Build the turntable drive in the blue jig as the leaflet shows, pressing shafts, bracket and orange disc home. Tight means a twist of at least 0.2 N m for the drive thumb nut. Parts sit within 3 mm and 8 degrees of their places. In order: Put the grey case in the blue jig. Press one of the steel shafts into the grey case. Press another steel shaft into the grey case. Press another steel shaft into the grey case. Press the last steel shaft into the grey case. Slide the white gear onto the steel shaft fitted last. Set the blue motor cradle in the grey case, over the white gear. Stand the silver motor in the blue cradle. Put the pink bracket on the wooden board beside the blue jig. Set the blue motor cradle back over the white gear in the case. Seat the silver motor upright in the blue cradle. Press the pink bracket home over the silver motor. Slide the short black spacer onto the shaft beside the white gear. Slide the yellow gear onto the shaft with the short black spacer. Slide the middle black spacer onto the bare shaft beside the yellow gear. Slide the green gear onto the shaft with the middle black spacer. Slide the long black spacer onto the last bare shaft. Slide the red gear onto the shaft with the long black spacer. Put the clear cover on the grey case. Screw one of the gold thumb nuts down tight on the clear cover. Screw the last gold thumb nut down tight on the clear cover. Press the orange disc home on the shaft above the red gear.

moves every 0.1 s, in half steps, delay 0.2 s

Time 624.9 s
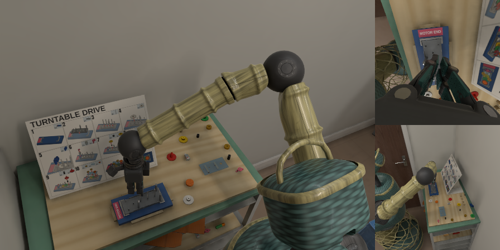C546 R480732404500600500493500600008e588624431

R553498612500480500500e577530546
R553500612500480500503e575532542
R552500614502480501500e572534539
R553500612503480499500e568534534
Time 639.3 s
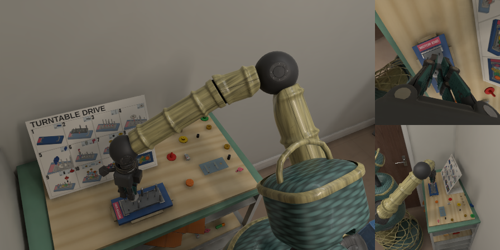C546 R472735396500600500523500597012e574619419

R500510500
R500512500
R500512500
R500510500
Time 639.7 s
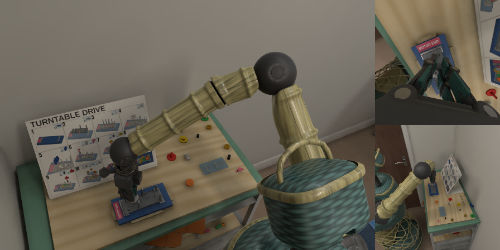C546 R472738396500600500523500597012e573620419

R501510498
R501510498
R500510500
R500510500e498510508
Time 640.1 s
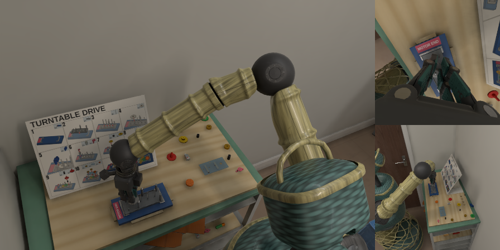C546 R472740396500600500523500597012e572620419

R500510500e498510508
R500510500
R500510500
R501510498
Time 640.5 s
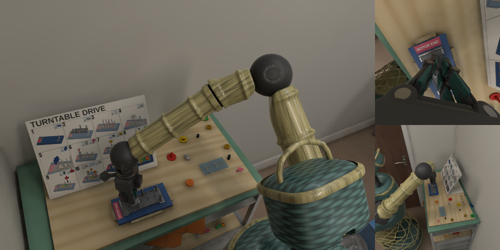C546 R472742396500600500523500597012e571622420

R500510500
R500510500
R500510500
R500512500
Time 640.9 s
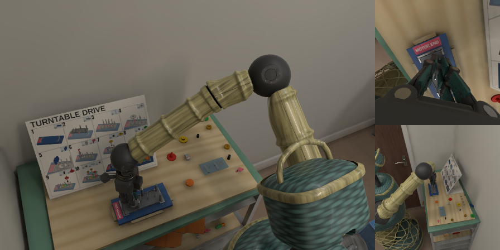C546 R472745396500600500523500597012e570622421

R500510500500498500505
R500506500
R501502498500500500500
hold
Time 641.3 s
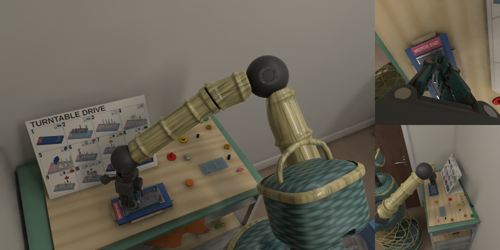C546 R472747396500600500522500597017e569623421

R500500500
hold
hold
hold
hold
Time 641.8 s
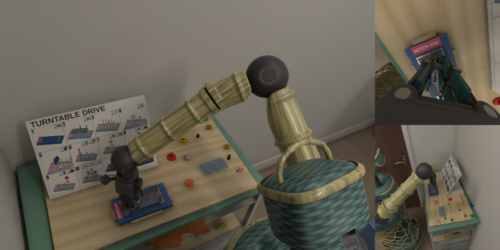C546 R472747396500600500523500597017e569623421

R500496500
R500474500
R500448500
R502428501502498501500e533476497
R507422508504492502500
R522438535512474504500
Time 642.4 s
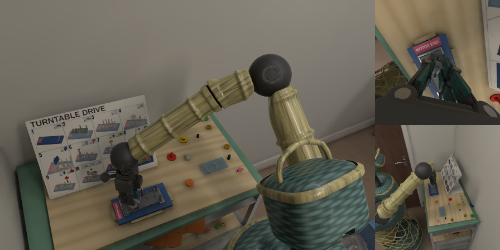C546 R472739396500600500523500597017e573619420

R537458558521454507500
R548480576530442507500e571476511
R553494583536436505500e571480511
R554500586538434502500e570480506
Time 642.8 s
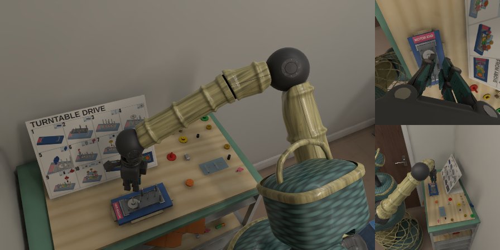C546 R479727407493599514493486599017e587614421

R556500587540436497504e565480501
R553498592544438494500e561480496
R550498597545438492503e556482496
R547500602546440486500e550486495
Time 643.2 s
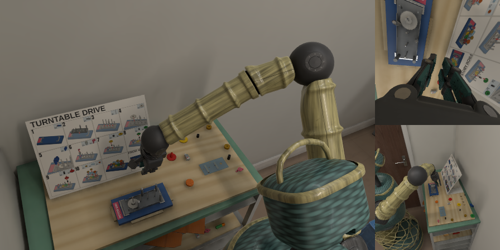C546 R491727426482591536450460577021e601610422

R544498608548444483500e543488496
R540500612549446481500e535492498
R537498617550450479504e527496501
R533498620549454476500e520502504
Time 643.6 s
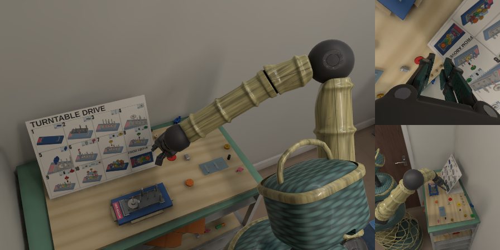C546 R500727449472578556420449532023e611608422

R528498622549458476500e513508509
R525498622550462475500e506512514
R523500621548466474504e503518520
R525498622549470472500e499522522
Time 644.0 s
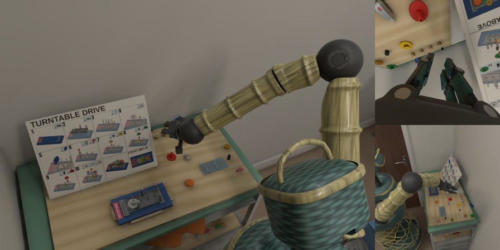C546 R507727474464561571409461487027e615609424

R524502620550472470500e497526528
R521522604545476472500
R516548584535482478503
R509572550523490487500
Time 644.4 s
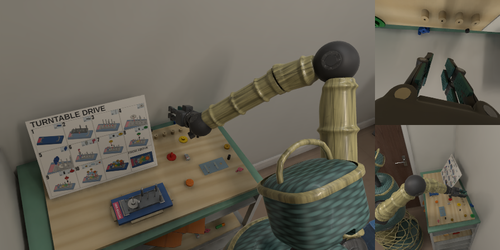C546 R511727496460545580409487462031e614615430

R503586520
R501580503
R498560499
R501532498
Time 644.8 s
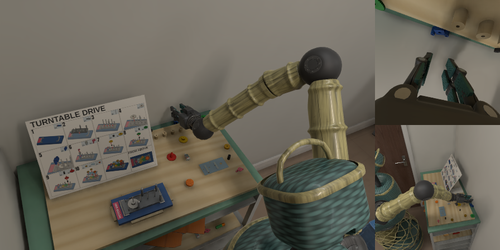C546 R513742506458538583411500455034e610627440

hold
R500500500
R498500499
hold
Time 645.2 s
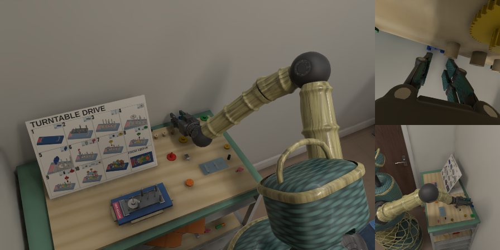C546 R514748505458538583411500455034e608630442

hold
R499500502500500500483
R497504505
R494506506
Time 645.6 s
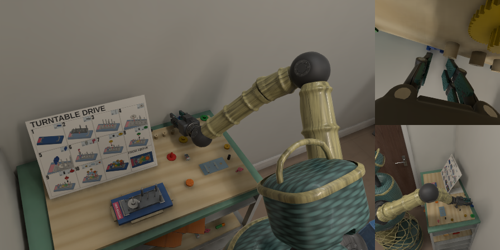C546 R513748506458538583411500455030e608630442

R494506506
R494506506
R494506506
R494506506
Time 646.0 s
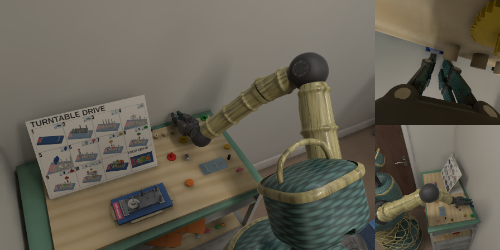C546 R512750507458538583411500455017e607632443

R494506506
R496506507
R497506505
R498506504
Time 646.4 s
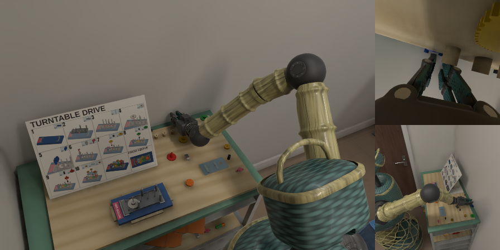C546 R511751508458538583411500455017e606633443

hold
R500502500
hold
hold
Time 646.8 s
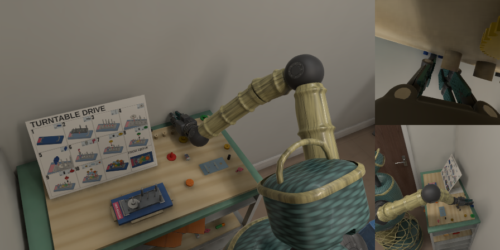C546 R511752509458538583411500455017e605634444

R500500500500500500491
hold
hold
hold
hold
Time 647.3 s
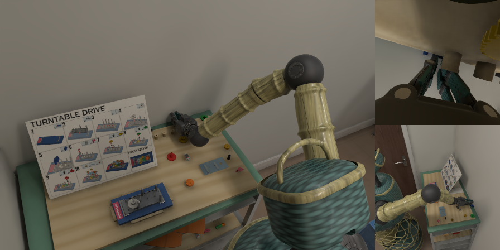C546 R511752509458538583411500455010e605634444

R498500499500500500497
hold
hold
hold
R501494498
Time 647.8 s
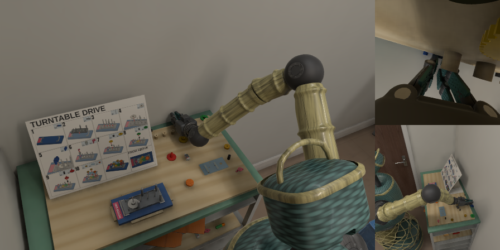C546 R511752509458538583411500455010e605634444

R502486496
R504474493e512484490
R503466490e516476486
R502456492
R500450491501500498500
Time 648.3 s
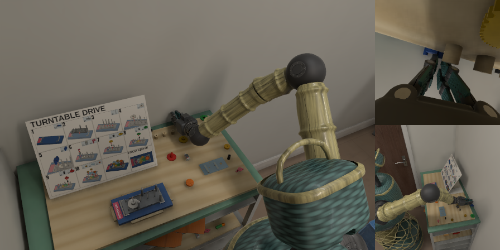C546 R512748508458538583411500455010e607631442

R501456473496500491500
R502466449491500484500
R502480424485502476500
R504494404482502470500e432420402
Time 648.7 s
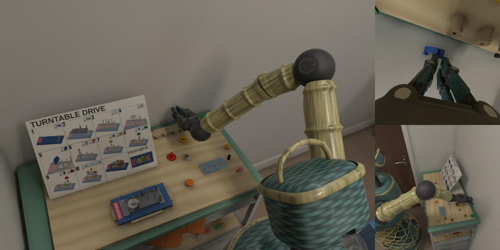C546 R512739504460541582411502455010e606620433

R504502395479500466500e418422386
R506502396478500465500e408426371
R502502403478500465500e400438360
R497502412478500465500e395452353
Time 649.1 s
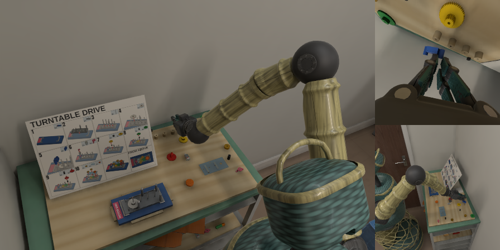C546 R512738484470559575413515453010e591603410

R491502427479500468500e417470380
R487500439481498472500e463486442
R487502443478498473500e516500513
R486504441476498469500e541508551
